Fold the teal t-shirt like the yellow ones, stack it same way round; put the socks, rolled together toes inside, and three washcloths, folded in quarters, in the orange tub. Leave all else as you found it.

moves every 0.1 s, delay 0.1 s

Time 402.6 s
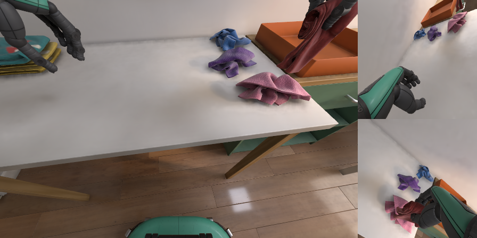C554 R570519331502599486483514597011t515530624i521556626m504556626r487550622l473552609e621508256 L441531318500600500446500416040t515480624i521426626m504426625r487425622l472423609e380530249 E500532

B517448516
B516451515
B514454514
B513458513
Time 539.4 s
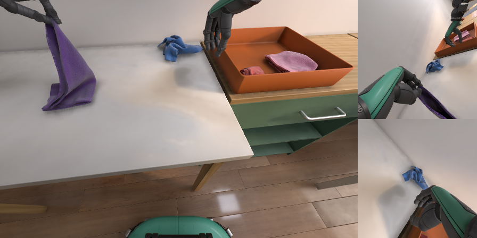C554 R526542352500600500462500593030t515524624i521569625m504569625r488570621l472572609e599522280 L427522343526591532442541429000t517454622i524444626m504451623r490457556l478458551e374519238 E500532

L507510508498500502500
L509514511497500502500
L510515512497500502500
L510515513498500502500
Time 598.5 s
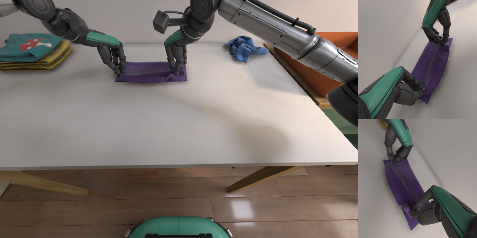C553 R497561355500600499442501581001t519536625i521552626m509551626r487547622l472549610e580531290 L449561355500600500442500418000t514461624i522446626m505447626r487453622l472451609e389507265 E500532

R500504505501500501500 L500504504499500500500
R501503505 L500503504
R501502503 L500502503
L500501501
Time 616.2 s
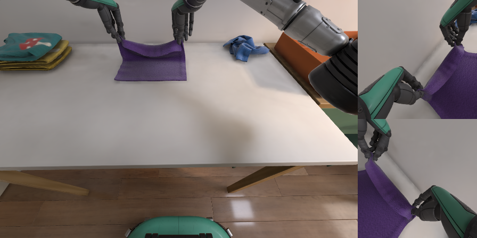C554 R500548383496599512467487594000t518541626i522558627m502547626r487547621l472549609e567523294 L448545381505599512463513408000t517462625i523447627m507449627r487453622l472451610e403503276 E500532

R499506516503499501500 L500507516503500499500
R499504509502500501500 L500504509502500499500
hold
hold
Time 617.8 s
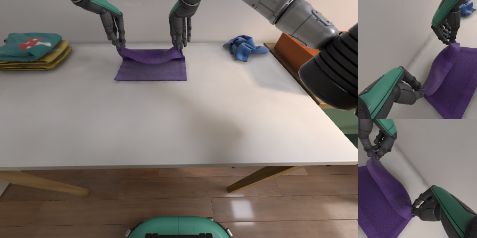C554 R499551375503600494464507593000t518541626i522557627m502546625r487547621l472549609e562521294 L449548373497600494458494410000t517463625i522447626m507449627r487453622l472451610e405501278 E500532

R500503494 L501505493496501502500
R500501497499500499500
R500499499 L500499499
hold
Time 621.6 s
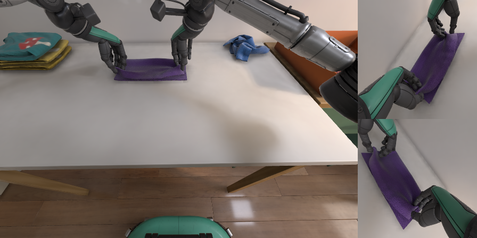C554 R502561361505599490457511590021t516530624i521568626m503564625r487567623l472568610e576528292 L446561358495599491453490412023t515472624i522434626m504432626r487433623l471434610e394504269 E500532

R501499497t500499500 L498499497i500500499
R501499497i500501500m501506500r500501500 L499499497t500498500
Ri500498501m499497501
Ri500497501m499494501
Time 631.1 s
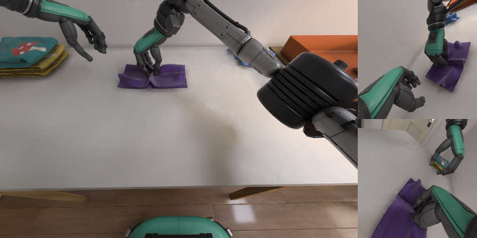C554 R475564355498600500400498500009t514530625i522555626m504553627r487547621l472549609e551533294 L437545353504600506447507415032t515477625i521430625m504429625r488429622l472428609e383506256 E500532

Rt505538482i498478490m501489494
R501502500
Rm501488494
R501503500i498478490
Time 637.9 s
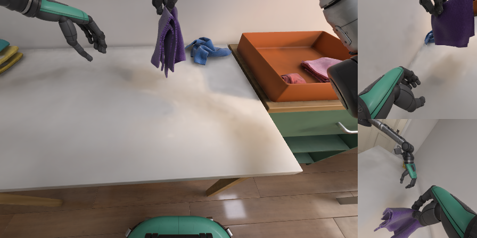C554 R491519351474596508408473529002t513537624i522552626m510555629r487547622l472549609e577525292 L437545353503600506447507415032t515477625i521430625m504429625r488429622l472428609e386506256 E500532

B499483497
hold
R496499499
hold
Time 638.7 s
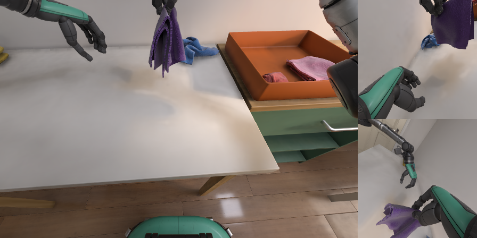C554 R491519351474596508408473530002t513537624i522552626m510555629r487547622l472549609e574525292 L437545353504600506447507415032t515477625i521430625m504429625r488429622l472428609e383506255 E500532

hold
hold
hold
R503497501501502501500
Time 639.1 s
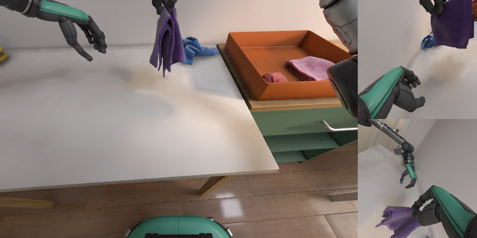C554 R491519351474596508408473529002t513537624i522552626m510555629r487547622l472549609e574525292 L437545353504600506447507415032t515477625i521430625m504429625r488429622l472428609e383506255 E500532

R506495503501504502500
R509493505501505503500
R511492505502506503500
R513491506503508504500
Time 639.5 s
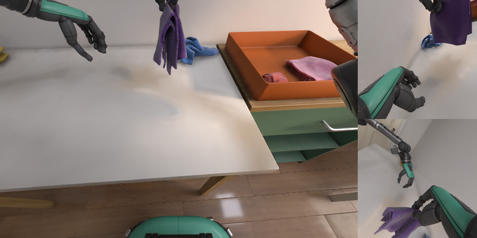C554 R494517352472595510411470534002t513537624i522552626m510555629r487547622l472549609e576525292 L437545353504600506447507415032t515477625i521430625m504429625r488429622l472428609e383506255 E500532

R515490507502509504500
R517490509503510505500
R518489509503510505500
R521491510503511506500
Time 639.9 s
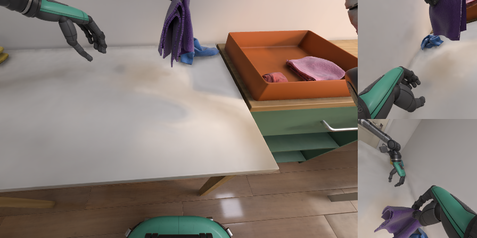C554 R499514355469593517417464542001t512537624i522552626m510555629r487548622l472549609e582526290 L437545353504600506447507415032t515477625i521430625m504429625r488429622l472428609e383506255 E500532

R522492511504512506500
R524495512504512505500
R526496513504512505500
R529497514504513504500
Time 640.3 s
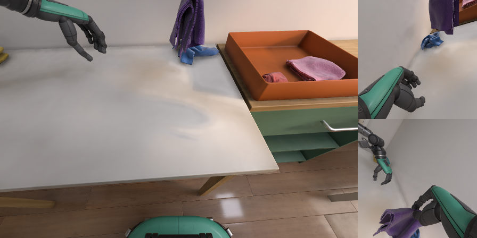C554 R509510361464589529430454555001t512537624i522551626m510556629r487548622l472549609e589529287 L437545353504600506447507415032t515477625i521430625m504429625r488429622l472428609e383506255 E500532

R532498514504513503500
R534498515504513502500e518501489
R535499516504513502500
R537499516504514503500
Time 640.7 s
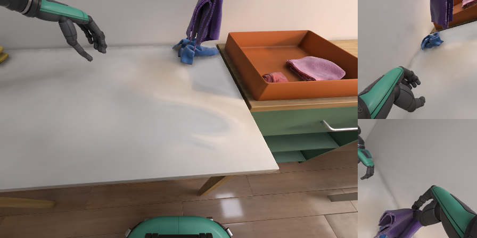C554 R523509368467585540444448564001t511538624i522551626m510556629r487548622l472549609e596530282 L437545353504600506447507415032t515477625i521430625m504429625r488429622l472428609e383506255 E500532

R538499516504514503500
R539500517504514502500
R538499517504513502500
R537499517504513503500
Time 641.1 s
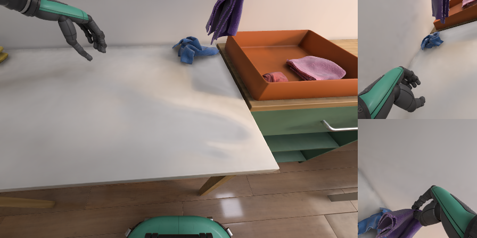C554 R539508375473581551460442571001t510538624i522551626m510556629r487548622l472549609e602532278 L437545352504600506447507415032t515477625i521430625m504429625r488429622l472428609e383506255 E500532

R537500517504514503500
R536500517504513502500
R536502517503512501500e505499495
R536503518503510501500
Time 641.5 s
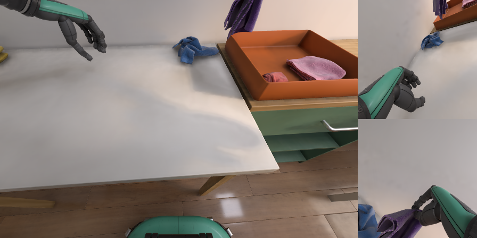C554 R555508383480577560476436573000t509538623i522551626m510556629r487549622l472549609e605533275 L437545352504600506447507415032t515477625i521430625m504429625r488429622l472428609e383506255 E500532

R537505519503509500500
R535509518502509500500
R531509517502509500500
R524510513502508500500
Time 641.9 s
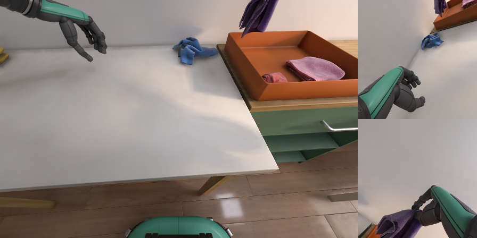C554 R571511392489575565487434574000t509538623i521550626m510556629r487549622l472549609e606534274 L437545353504600506447507415032t515477625i521430625m504429625r488429622l472428609e383506255 E500532

R518511509502508500500
R511513506502506500500
R506514503502504500500
R503517502
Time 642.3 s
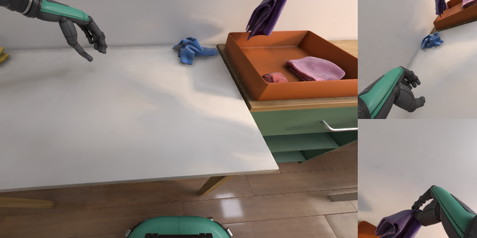C554 R580516396496573568495432573000t508538623i521550626m510556629r487549622l472549609e605536274 L437545353504600506447507415032t515477625i521430625m504429625r488429622l472428609e383506255 E500532

R502518501
R502518500501500500500
R501515500
R500509500
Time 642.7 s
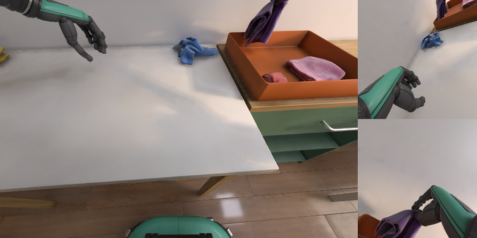C554 R581524397497572569496431572000t508538623i521550626m510556629r487549622l472549609e606540272 L437545353504600506447507415032t515477625i521430625m504429625r488429622l472428609e383506255 E500532

hold
R500499499
hold
hold
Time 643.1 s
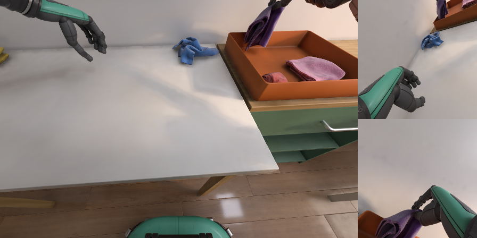C554 R581526397497572569496430572000t508538623i521550626m510556629r487549622l472549609e607541272 L437545353504600506447507415032t515477625i521430625m504429625r488429622l472428609e383506255 E500532

hold
hold
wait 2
R503502504502500500500
R505506507504500500500
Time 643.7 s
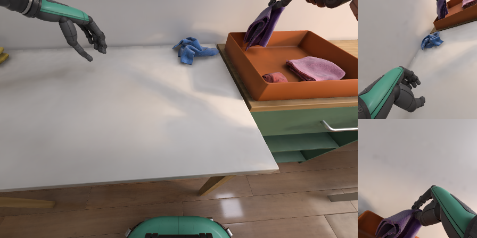C554 R581526397497572570496430572000t508538623i521550626m510556629r487549622l472549609e607541272 L437545353504600506447507415032t515477625i521430625m504429625r488429622l472428609e383506255 E500532

R506510506504500500500
R505512501
R505514498500500500500e505502494
R504515495498500500500
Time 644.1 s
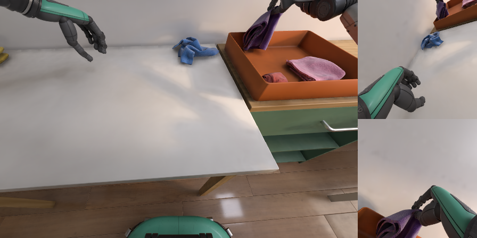C554 R584531399497569572496427569000t508538623i521550626m510556629r487549622l472549609e607544271 L437545353504600506447507415032t515477625i521430625m504429625r488429622l472428609e383506255 E500532

R503514491496500500500
R503514488494500500500
R503512485494500500500
R502512483493500500500
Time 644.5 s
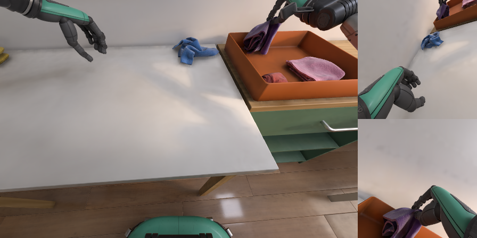C554 R585536396497573569496431572000t508538623i521550626m510556629r487549622l472549609e610544268 L437545353504600506447507415032t515477625i521430625m504429625r488429622l472428609e383506255 E500532

R501510482493500500500
R501509482492500500500
R502510482492500500500
R501511482492500499500
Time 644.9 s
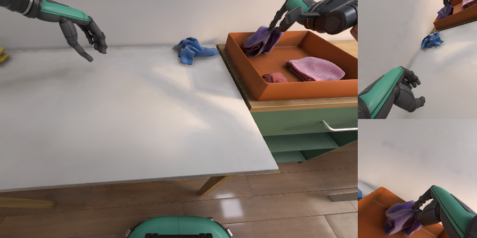C554 R586542387497580560496440580000t508538623i521550625m510556629r487549622l472549609e614544263 L437545353504600506447507415032t515477625i521430625m504429625r488429622l472428609e383506255 E500532

R501511482491500499500
R501510482490499500500
R501510482490499500500
R501510482490500499500
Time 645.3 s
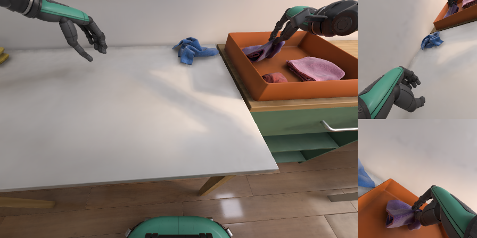C554 R586547379497587549496451587000t508538623i521549625m510556629r487549622l472549609e617542259 L437545353504600506447507415032t515477625i521430625m504429625r488429622l472428609e383506255 E500532

R501511483490500499500
R501510484490500500500
R501510484489500500500
R500509485489500499500
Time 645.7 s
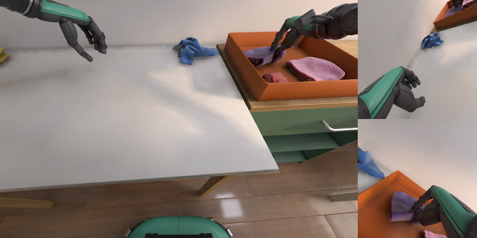C554 R586552371498593536495464593000t508538623i521549625m510555628r487549622l472549609e618541256 L437545353504600506447507415032t515477625i521430625m504429625r488429622l472428609e383506255 E500532

R500509485490500499500
R501508486491500500500
R501508486492500500500
R501507487492500500500
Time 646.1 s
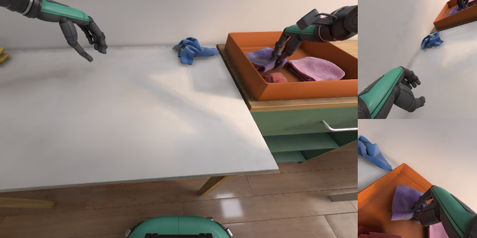C554 R587557365499598522495478597000t508537624i521549625m510555628r487549622l472549609e619540255 L437545353504600506447507415032t515477625i521430625m504429625r488429622l472428609e383506255 E500532

R501506488493500499500
R500505490494500499500
R500503494496500500500
hold
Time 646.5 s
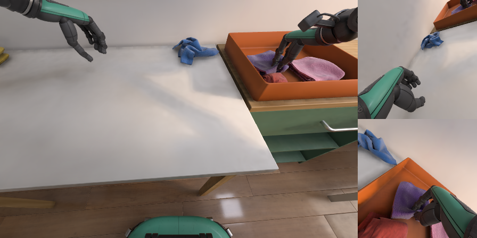C554 R587559360500599513495487599000t508537624i521549625m510555628r487549622l472549609e620539255 L437545353504600506447507415032t515477625i521430625m504429625r488429622l472428609e383506255 E500532

hold
R500501500
Rt511535484i497481491m495486493r501498499
R500500500t509525490i499490495m495491495r500503500l499505501
Rt508504498i500507500m496502497r500514501l499513501
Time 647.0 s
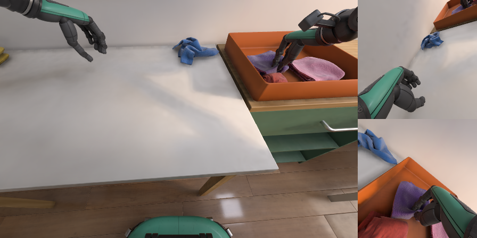C554 R587559360499599513495487599000t507537624i522548625m508555628r487549622l472549609e620539255 L437545353504600506447507415032t515477625i521430625m504429625r488429622l472428609e383506255 E500532

R500499501t508489501i499519501m498514499r500517500l499520501
Rt509486501i499518501m498510497l500515500
R500499501t507485501i498517499m498511498r501509499l501508499
R500498501t502493500i499507499m499505498l501504499
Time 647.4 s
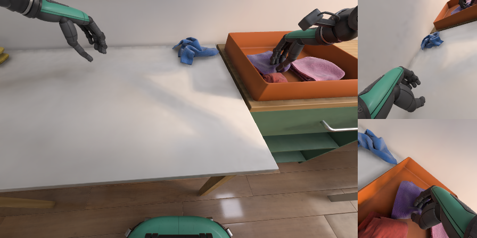C554 R587559360499599512495488599023t515528624i521565626m504566626r487565622l471568610e620539255 L437545353504600506447507415032t515477625i521430625m504429625r488429622l472428609e383506255 E500532

R500498501t500499500i500502500m500502500
R500498501i501498500m500499500
Rt499506499i501500500m500500501r500498500l500498500
Rt500511498i500498499m500499499
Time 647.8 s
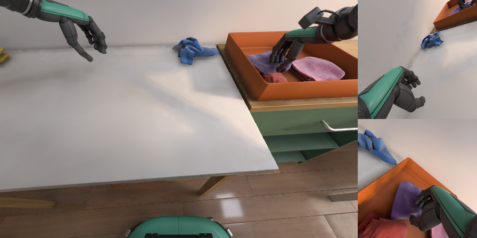C554 R587559360499599512495488599030t516524624i521569625m504569625r488568622l472570609e619539256 L437545353504600506447507415032t515477625i521430625m504429625r488429622l472428609e383506255 E500532

Rt500514497i499496499m500498499
Rt501510498r500499500
Rt500504499i500498500r500499500l500499500
Rt500499501r500498500l500498500
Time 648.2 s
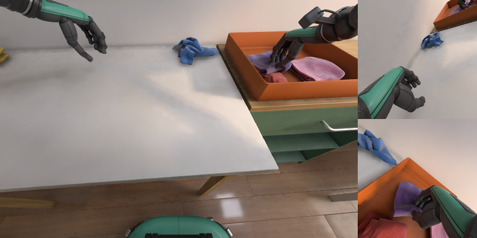C554 R587558360499599512495488599014t516537622i520565624m504568624r488566622l472568609e619539256 L437545353504600506447507415032t515477625i521430625m504429625r488429622l472428609e383506255 E500532

Rt499496502i500502501m500500501
R500495500t499495502r500498500l500498500e501495501
R500489500m500499501r500498500
R500483500r500498500l500498500
R499480500500499500500t500493501m500501500r500504500l500504500
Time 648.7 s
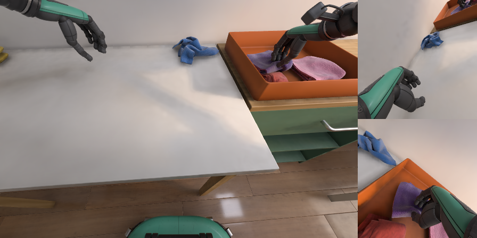C554 R587556360499599512495488599019t515533624i521567625m504567625r488564622l472566609e619537256 L437545352504600506447507415032t515477625i521430625m504429625r488429622l472428609e383506255 E500532

R499479500t500493501i501501500r500506500l500506500
R500481501500499500500
R500489501
hold
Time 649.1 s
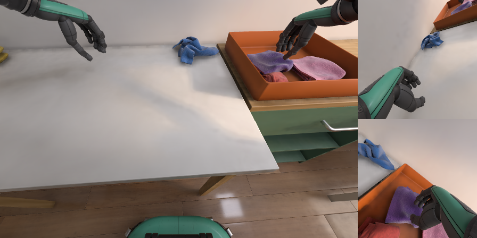C554 R587548361499599512494488599026t515527625i521568625m504568625r488568622l472570609e618536258 L437545353504600506447507415032t515477625i521430625m504429625r488429622l472428609e383506255 E500532

hold
R498488499500498500500t500497500i500503500m500502500r500502500l500502500
R496476499500497500500t500494500i500505500m500505500r500505500l500505500
R492472498500495500500t500495500
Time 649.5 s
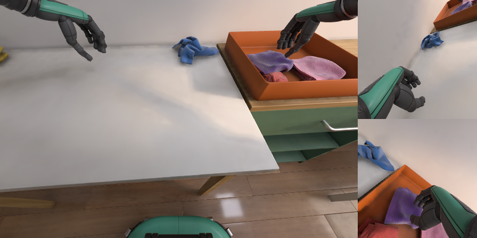C554 R586545361499599512493488599028t515525625i521569625m504569625r488569622l472572609e618535259 L437545352504600506447507415032t515477625i521430625m504429625r488429622l472428609e383506255 E500532

R487476497500494500500
R481480495500492500500
R475484492499490500500
R470488489499490500500
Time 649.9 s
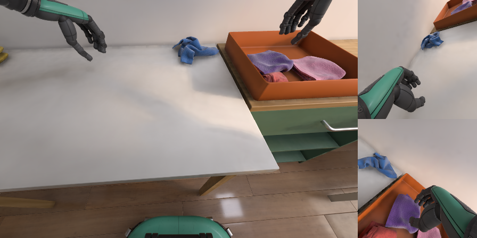C554 R583536360498599512486488598037t515521625i521573625m504573625r488574622l472576609e615533263 L437545353504600506447507415032t515477625i521430625m504429625r488429622l472428609e383506255 E500532

R466491488499491500500
R467495488499492500500
R471497489499494500500
R483499493500496500500
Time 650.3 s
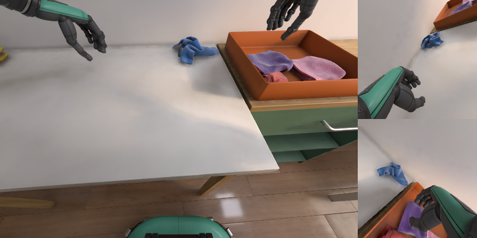C554 R567531355497599510471489595037t515521625i521573625m504573625r488574622l472576609e613532267 L437545353504600506447507415032t515477625i521430625m504429625r488429622l472428609e383506255 E500532

R494499497
R500500499500500500500
hold
B500500499
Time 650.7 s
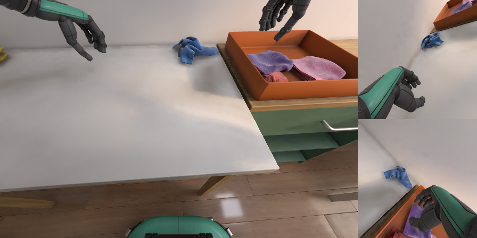C554 R563531353497599510468489594037t515521625i521573625m504573625r488574622l472576609e612533268 L437545353504600506447507415032t515477625i521430625m504429625r488429622l472428609e383506255 E500532

R500499500 B500500490
B500500475
B500500458
B500500444
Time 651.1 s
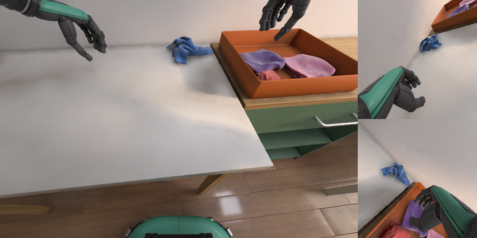C554 R563531353497599510468490594037t515521625i521573625m504573625r488574622l472576609e611532270 L437545352504600506447507415032t515477625i521430625m504429625r488429622l472428609e383506253 E500532

B500500436
B500500435
B500500439
B500500448
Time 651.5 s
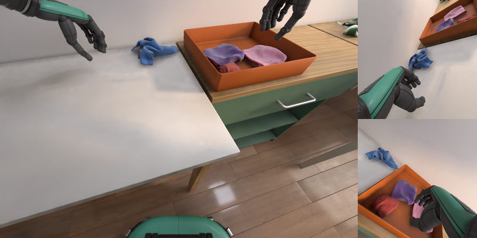C554 R563531353497599510468489594037t515521625i521573625m504573625r488574622l472576609e610532270 L437545352504600506447507415032t515477625i521430625m504429625r488429622l472428609e382506252 E500532

B500500462
B500500480
hold
hold
